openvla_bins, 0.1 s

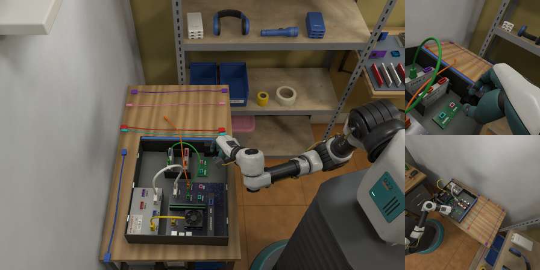R 43 70 1265, -38 40 83, -26 -91 32, 9, tips 15 30 124, 15 63 125, 6 44 75, -10 40 66, -22 39 60. Base. Camera 1215, 0 -59 -81

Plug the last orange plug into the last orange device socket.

128 128 128 128 128 128 25 128 128 128 128 128 128 128 128 128 128 128 128 128 128 128 128 127 128
